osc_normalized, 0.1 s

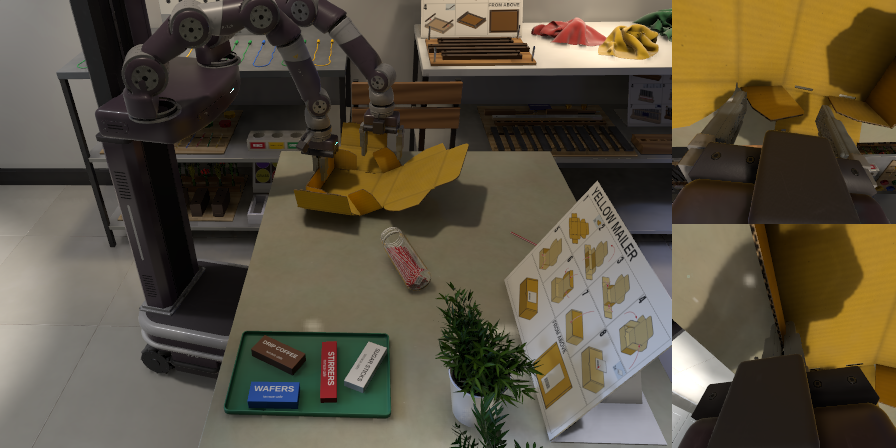R 429 1 790, 0 1 -100, 100 -5 0, 7. L 581 113 824, 1 0 -100, -100 2 -1, 93. Base. Camera 890 -1396 1628, -24 79 -57, 96 27 -3

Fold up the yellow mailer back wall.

[0.000, 0.000, 0.000, 0.000, 0.000, 0.000, 1.00, 0.001, -0.002, 0.004, 0.000, 0.000, 0.000, -0.97, 0.000, 0.000, 0.000]
